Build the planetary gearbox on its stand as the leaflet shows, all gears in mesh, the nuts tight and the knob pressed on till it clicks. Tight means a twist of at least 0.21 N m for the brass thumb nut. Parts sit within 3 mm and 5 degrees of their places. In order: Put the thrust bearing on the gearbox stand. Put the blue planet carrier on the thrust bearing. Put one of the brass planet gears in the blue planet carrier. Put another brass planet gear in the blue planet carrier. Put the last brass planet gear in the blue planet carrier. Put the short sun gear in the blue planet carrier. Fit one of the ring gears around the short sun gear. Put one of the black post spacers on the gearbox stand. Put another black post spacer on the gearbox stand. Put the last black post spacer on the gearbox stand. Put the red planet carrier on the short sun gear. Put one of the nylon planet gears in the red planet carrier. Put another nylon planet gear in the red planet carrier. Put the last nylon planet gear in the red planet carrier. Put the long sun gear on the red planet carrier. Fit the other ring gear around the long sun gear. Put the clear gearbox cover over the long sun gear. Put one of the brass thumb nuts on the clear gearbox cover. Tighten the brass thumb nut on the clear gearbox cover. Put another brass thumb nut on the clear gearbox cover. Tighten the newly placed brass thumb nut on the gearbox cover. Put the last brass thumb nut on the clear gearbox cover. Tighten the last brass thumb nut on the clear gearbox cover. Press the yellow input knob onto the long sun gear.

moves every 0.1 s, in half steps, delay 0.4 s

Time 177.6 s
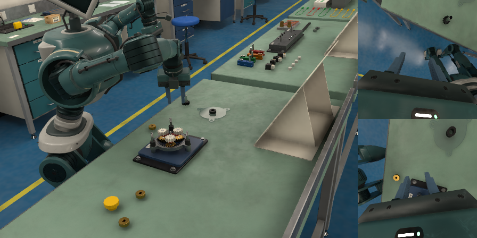C527 R490641554501598520600500496038e475567469 L472622644519598492464500407061e415600697

R514500603496500499500
R512504594496498499500
R511510580496498499500
R508522561496500499500e494516570
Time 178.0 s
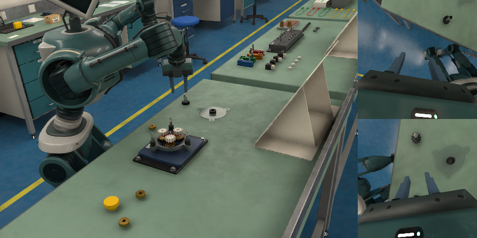C527 R493641578500599515600501497038e483567494 L472622644519598492464500407061e415601697

R506532542
R506540524500500498500
R504542511
R503534505
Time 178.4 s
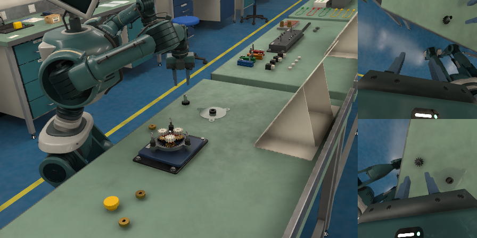C527 R495642598499599511600501498038e485571517 L472622644519598492464500407061e415601697

R500522502
R500510498
R500504498
hold
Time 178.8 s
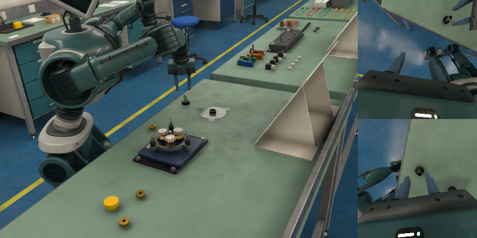C527 R496651602500599511600500498038e485575525 L472622643519598492464500407061e415601697

hold
hold
R505508497498500500494
R509516496
R507522497500500500494
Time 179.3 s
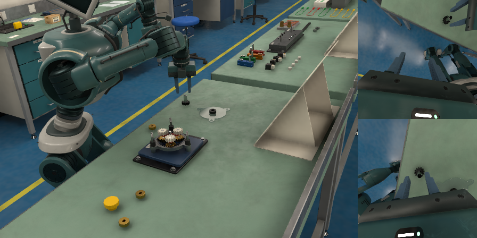C527 R496653602500599511600500498038e485577525 L472622643519598492464500407061e415601697

R504522501
R502524500500500500495
R500524500
R500520500
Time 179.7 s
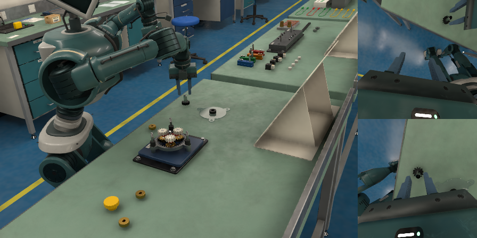C527 R497656602500600510600500498028e485578525 L472622644519598492464500407061e415601697

R500514500
R500508500
hold
hold
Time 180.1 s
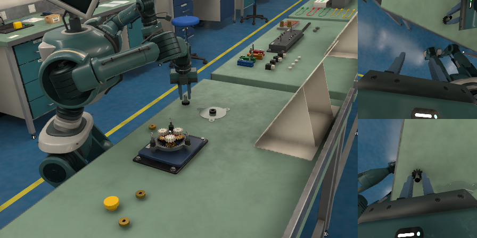C527 R497661602500600510600500498023e486581526 L472622643519598492464500407061e415601697

R500500498500500500494
hold
R500500500
R500500500500500500494
hold
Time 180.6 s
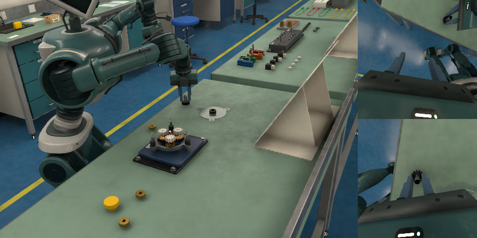C527 R497662602500599510600500498023e486582526 L472622643519598492464500407061e415601697

R500500500500500500495
hold
hold
R500498500
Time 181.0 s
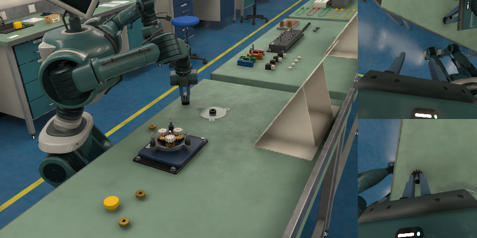C527 R498662602500599510600500498013e486582526 L472622643519598492464500407061e415601697

R500484500
R500468500
R500458500
R500456500
R500466502
R500478502
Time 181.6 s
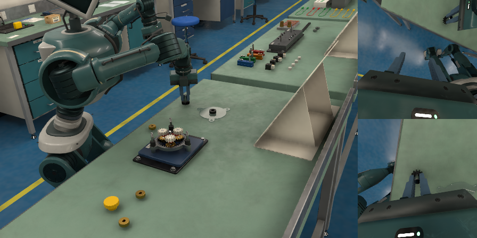C527 R498661602500599510600500498013e486581526 L472622644519598492464500407061e415601697

R500490500
hold
hold
R500480500
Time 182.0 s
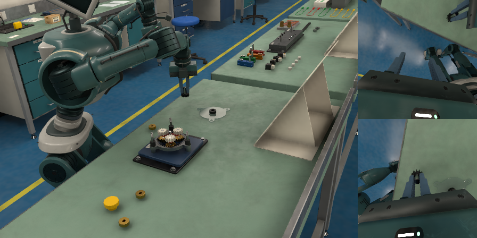C527 R497652602500599510600500498013e485577525 L472622643519598492464500407061e415601697

R498456498500500502500
R498432481500498502500
R496424458
R490444427500496500500e496454426
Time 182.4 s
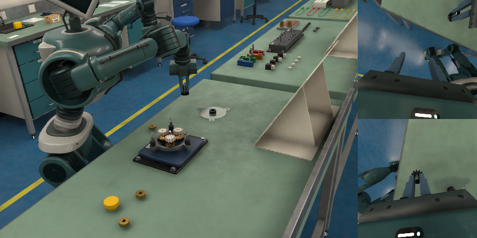C527 R497651602500599510600500498013e485576525 L472622643519598492464500407061e415601697

R485472401500494500500
R483492389500494502500
R484500387498494502500
R484500385498494500500
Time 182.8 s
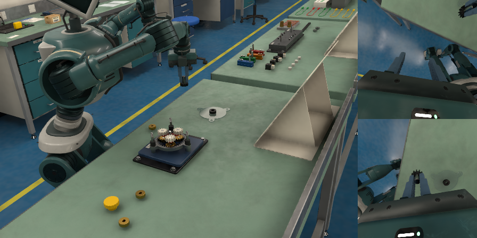C527 R497638597500599510600500499013e484569519 L472622644519598492464500407061e415601697

R484500385500494502500
R484502387500494502500e464504393
R484502387498494502500e455504397
R484502387498494500500e447512396
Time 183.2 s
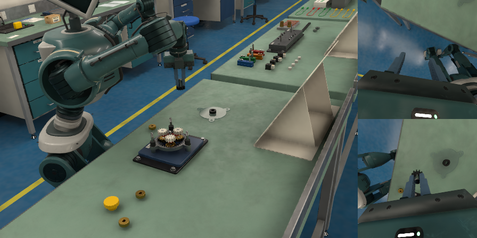C527 R494634574500599510600500503013e483564495 L472622643519598492464500407061e415601697

R485502387498494500500e439520396
R485502387498492502500e431526403
R484502393e428530412
R488504408500496502500e432530430
